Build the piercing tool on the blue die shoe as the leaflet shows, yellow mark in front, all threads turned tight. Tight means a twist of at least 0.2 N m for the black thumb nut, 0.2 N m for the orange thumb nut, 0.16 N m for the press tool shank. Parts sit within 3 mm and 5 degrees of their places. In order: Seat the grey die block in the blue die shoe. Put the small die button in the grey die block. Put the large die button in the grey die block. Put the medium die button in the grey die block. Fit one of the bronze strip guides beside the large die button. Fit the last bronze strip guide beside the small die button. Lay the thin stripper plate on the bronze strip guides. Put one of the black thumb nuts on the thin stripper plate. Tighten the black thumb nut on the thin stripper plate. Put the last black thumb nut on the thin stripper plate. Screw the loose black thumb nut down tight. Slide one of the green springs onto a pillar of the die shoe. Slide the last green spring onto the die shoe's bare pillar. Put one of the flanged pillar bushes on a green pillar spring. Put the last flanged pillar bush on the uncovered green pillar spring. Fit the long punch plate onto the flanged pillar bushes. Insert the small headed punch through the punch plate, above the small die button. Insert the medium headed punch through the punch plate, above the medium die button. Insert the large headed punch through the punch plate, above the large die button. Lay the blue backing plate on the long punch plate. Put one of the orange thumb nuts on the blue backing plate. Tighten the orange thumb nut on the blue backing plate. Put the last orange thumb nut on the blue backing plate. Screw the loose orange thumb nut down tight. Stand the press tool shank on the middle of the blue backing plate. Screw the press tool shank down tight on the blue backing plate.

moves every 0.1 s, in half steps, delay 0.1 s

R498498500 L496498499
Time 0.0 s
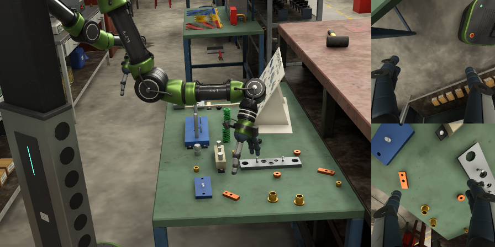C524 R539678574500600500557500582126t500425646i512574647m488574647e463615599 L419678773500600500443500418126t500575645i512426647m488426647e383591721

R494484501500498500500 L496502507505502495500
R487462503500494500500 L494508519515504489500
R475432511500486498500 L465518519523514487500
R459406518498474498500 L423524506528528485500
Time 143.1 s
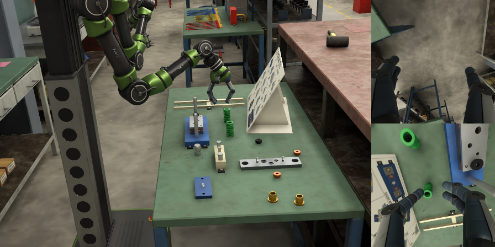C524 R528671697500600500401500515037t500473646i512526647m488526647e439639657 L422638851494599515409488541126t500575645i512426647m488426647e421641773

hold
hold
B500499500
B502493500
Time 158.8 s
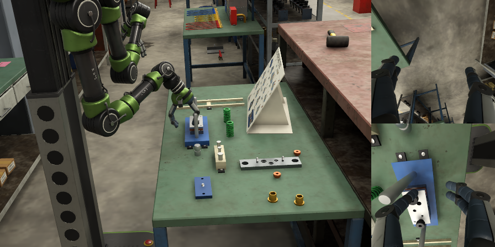C524 R486680664500600500400500501055t500461646i512533646m488533647e416644598 L419638802494599515409488540126t500575645i512426647m488426647e420641724

R526498544t500501500
R544500522
R546500494
R540498468t500496500
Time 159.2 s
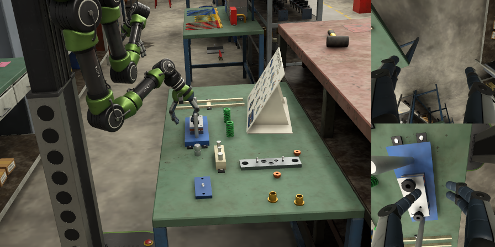C524 R487680672500600500400500501049t500468646i512533646m488533647e420643604 L419638803494599515409488540126t500575645i512426647m488426647e420641724

R519500448
R495502436t500495501
R469506446
R452506466
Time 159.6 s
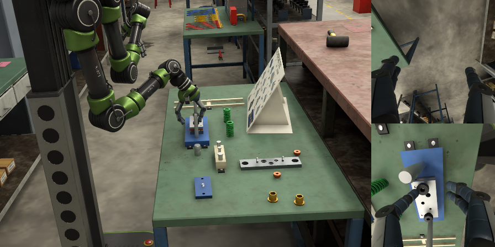C524 R493680667501600501400501500055t500461646i512533646m488533647e420643602 L419638802494599515409488540126t500575645i512426647m488426647e420641724

R448504499t500505500
R456502526t500506499
R478500544t500505499
R505498552
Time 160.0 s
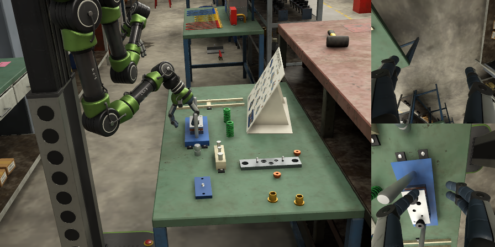C524 R485681665500600500400500501052t500464646i512533646m488533647e416644598 L419638802494599515409488540126t500575645i512426647m488426647e420641724

R526498540
R542498520t500499500
R544500492
R538500468t500496501
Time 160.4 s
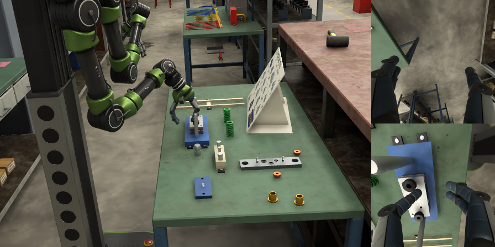C524 R488681672500600500400500501047t500470645i512533646m488533647e421643604 L419638802494599515409488540126t500575645i512426647m488426647e420641724

R519500448t500493501
R497504434t500491502
R471508444t500495501
R452510466
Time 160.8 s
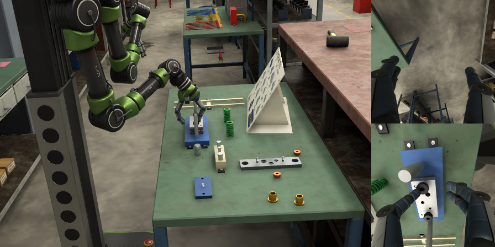C524 R493679668501600501400501500051t500465645i512533646m488533647e420643602 L419638803494599515409488540126t500575645i512426647m488426647e420641724

R450508499
R456502526t500502500
R478498544t500503500
R501498554t500503500
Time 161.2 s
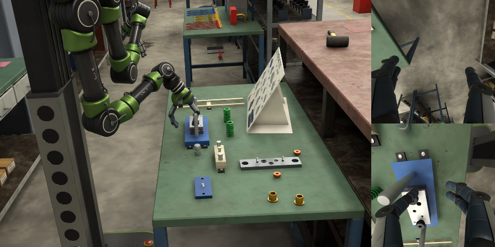C524 R486681664500600500400500502054t500462646i512533646m488533647e416644598 L419638802494599515409488540126t500575645i512426647m488426647e420641724

R512498542t500501500
R512500522
hold
R500498498
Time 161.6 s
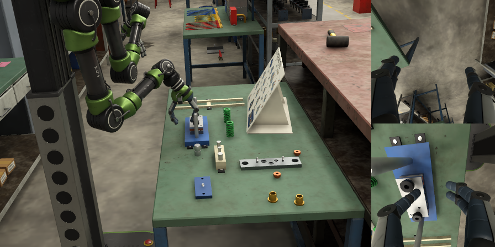C524 R486681672500600500400500501050t500466646i512533646m488533647e420643603 L419638803494599515409488540126t500575645i512426647m488426647e420641724

hold
hold
R516500500
R534500498
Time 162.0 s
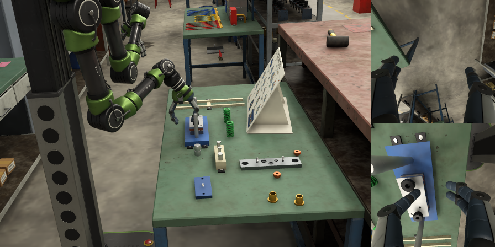C524 R487681672500600500400500501050t500466646i512533646m488533647e420643603 L419638802494599515409488540126t500575645i512426647m488426647e420641724

R542500482
R536500462t500496500
R515500444t500493501
R489504434t500493501
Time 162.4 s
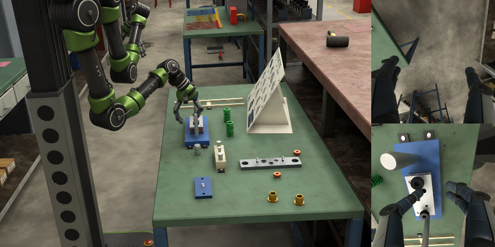C524 R492680672500600501400500500046t500471645i512533646m488533647e422643605 L419638803494599515409488540126t500575645i512426647m488426647e419641724

R464508448t500497501
R450510472
R450506509
R462502534t500502500
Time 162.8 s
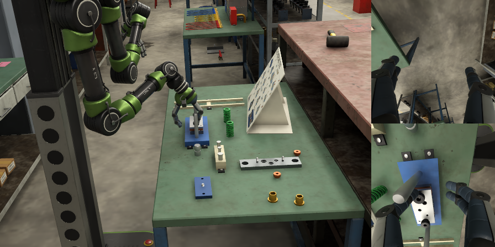C524 R490680663501600501400501501054t500462646i512533646m488533647e417644598 L419638802494599515409488540126t500575645i512426647m488426647e420641724

R487498548t500502500
R511498552t500502500
R532498534
R544500514t500499500
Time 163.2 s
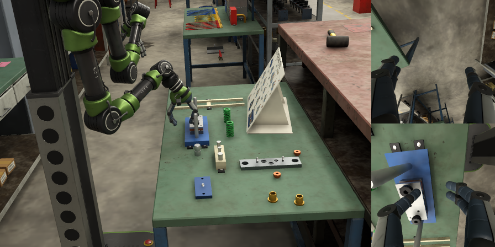C524 R485681669501600500400501501050t500466646i512533646m488533647e418643601 L419638802494599515409488540126t500575645i512426647m488426647e420641724

R544500486
R536500462t500495500
R513500444t500492500
R489504434t500492501
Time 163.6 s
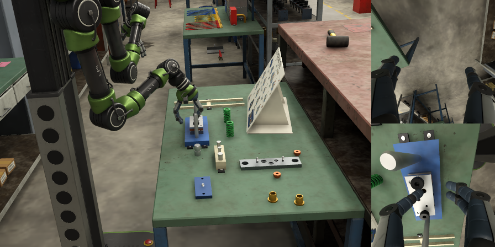C524 R491681672500600501400500500045t500472645i512533646m488533647e422643605 L419638803494599515409488540126t500575645i512426647m488426647e419641724

R459508444
R442508465
R446506499t500502500
R466500526t500503500
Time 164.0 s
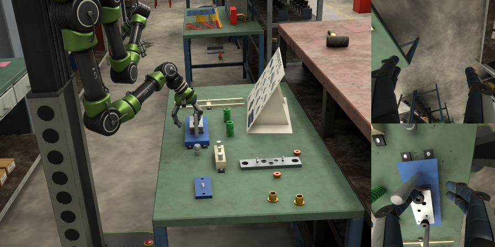C524 R488681663501600501400501501055t500462646i512533646m488533647e416644598 L419638802494599515409488540126t500575645i512426647m488426647e420641724

R496500546t500503500
R523498554
R542498546
R554498529
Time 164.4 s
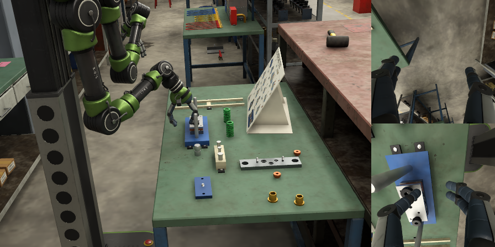C524 R486681669500600500400500501048t500468645i512533646m488533647e418643601 L419638802494599515409488540126t500575645i512426647m488426647e420641724

R548498500
R530498470t500492501
R499500448
R471500438t500497500
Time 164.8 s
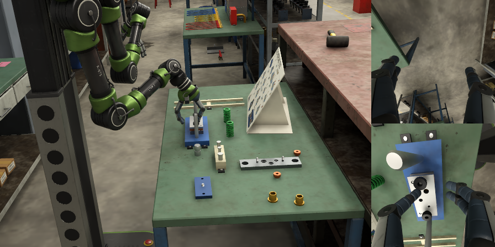C524 R493681672500600500400500501051t500466646i512533646m488533647e422643605 L419638802494599515409488540126t500575645i512426647m488426647e420641724

R451502444
R442502463t500506500
R448502495t500509500
R468500524t500507499
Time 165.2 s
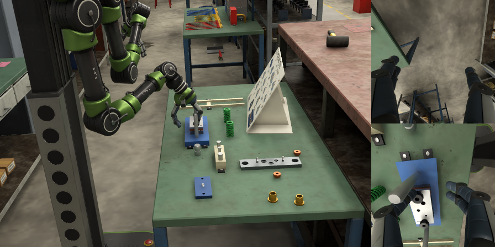C524 R488681663501600500400501501057t500460646i512533646m488533647e416644598 L419638802494599515409488540126t500575645i512426647m488426647e420641724

R498500546
R527500556t500501500
R544498548
R552498527t500497501
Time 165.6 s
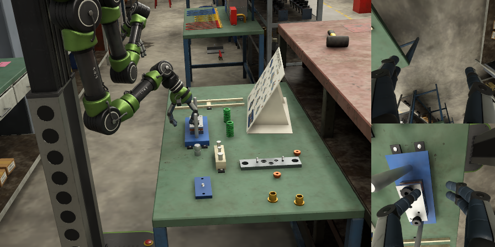C524 R485681668500600500400500501050t500467645i512533646m488533647e418643601 L419638802494599515409488540126t500575645i512426647m488426647e420641724

R546498498t500493501
R528498470t500492501
R499500448
R471500438t500497500
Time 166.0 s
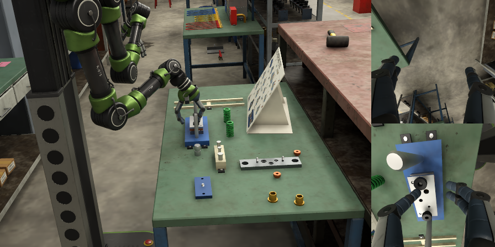C524 R493681672500600500400500501051t500466646i512533646m488533647e422643605 L419638802494599515409488540126t500575645i512426647m488426647e420641724

R451500444
R440502463t500505500
R450502497t500508500
R470500524t500506500
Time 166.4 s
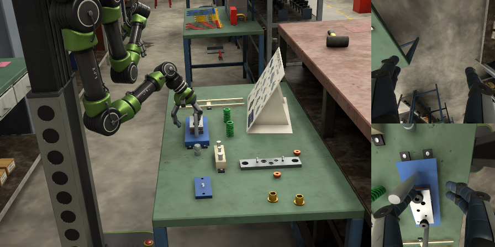C524 R488681663501600500400501501056t500460646i512533646m488533647e416644598 L419638802494599515409488540126t500575645i512426647m488426647e420641724

R500500546
R521500554
R522498542
R514498522t500497500
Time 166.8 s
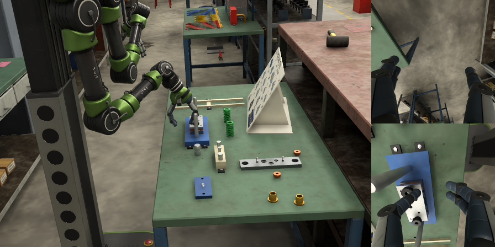C524 R486681669500600500400500501048t500469645i512533646m488533647e418643601 L419638802494599515409488540126t500575645i512426647m488426647e420641724

Rt500494500
hold
Rt500494500
Rt500494501
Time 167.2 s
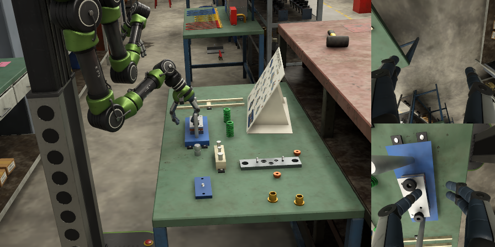C524 R487681672500600500400500501048t500469645i512533646m488533647e420643604 L419638802494599515409488540126t500575645i512426647m488426647e420641724

R504496498t500494501
R520498502t500494501
R538498504
R540498490
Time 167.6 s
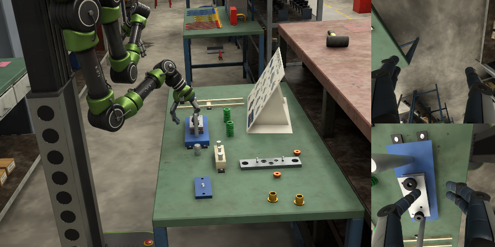C524 R488681673500600500400500501050t500467645i512533646m488533647e421643604 L419638802494599515409488540126t500575645i512426647m488426647e420641724

R528500470
R500500452t500501500
R473498442t500503500
R453498446t500505499
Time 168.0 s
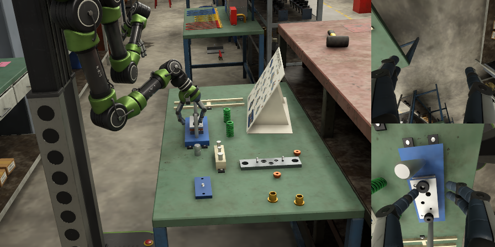C524 R494681669500600500400500501055t500462646i512533646m488533647e422643604 L419638802494599515409488540126t500575645i512426647m488426647e420641724

R442502461t500508499
R448504493t500510499
R466500522t500505500
R496500544t500501500
